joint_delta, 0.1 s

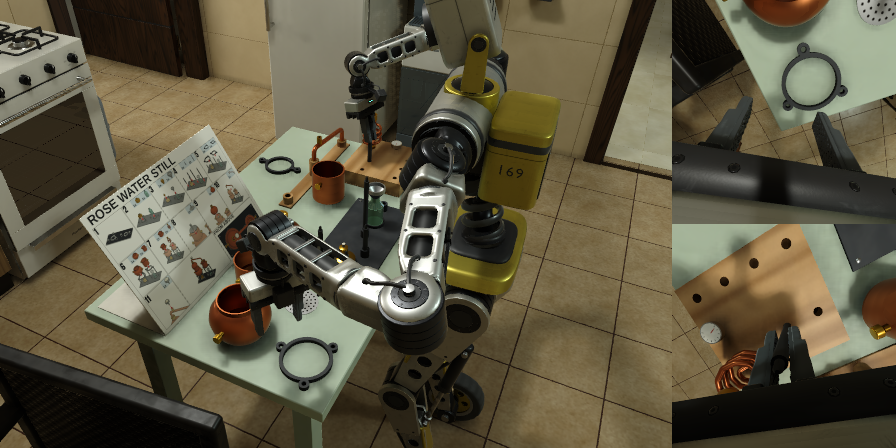R joints 88 70 -105 106 -83 83 -127, 351 -331 125, -25 8 -97, 32 95 0, 11. L joints 112 106 -121 129 -101 86 -13, 263 408 149, 0 0 -100, -62 -78 0, 66. Torso joints 462. Base. Camera -114 1033 945, 30 -72 -62, -92 -39 0

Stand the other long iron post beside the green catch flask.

R504502503502502506502489 B500500500
